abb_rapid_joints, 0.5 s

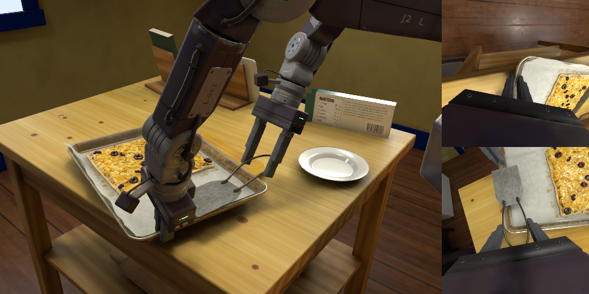R joints -19 65 85 60 28 67, 488 76 88, 9 46 -88, 98 -19 0, 60. L joints 26 70 85 57 21 -6, 523 324 41, 33 -18 -93, 89 -26 37, 10. Torso joints 865. Camera 60 715 535, 57 -68 -47, -76 -64 1
T_ROB_R: MoveAbsJ [-19.3,65.3,84.9,59.8,28.0,66.8], vmax, fine, tool0;
T_ROB_R: g_MoveTo 59.9;
T_ROB_L: MoveAbsJ [25.7,70.2,84.8,57.4,21.1,-6.2], vmax, fine, tool0;
T_ROB_L: g_MoveTo 9.8;
Set_torso [865.2];

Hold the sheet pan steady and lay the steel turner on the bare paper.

T_ROB_R: MoveAbsJ [-23.5,80.7,54.8,42.3,30.3,100.7], vmax, fine, tool0;
T_ROB_R: g_MoveTo 50.0;
T_ROB_L: MoveAbsJ [25.5,70.1,84.5,55.1,21.4,-3.6], vmax, fine, tool0;
T_ROB_L: g_MoveTo 0.0;
